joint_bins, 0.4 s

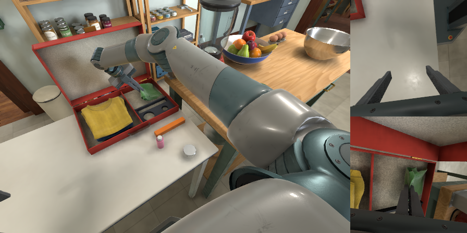R joints 90 8 -121 47 87 -87 39, 784 -254 62, 0 -51 -86, 1 -86 51, 3. L joints 112 60 -119 137 89 -75 -16, 425 296 142, 0 0 -100, -100 -1 0, 100. Torso joints 701. Base. Camera 121 -41 622, 54 -36 -76, -55 -83 0

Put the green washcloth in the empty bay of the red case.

120 115 125 111 124 125 128 2 128 128 128 128 128 128 128 199 128 128 128 128
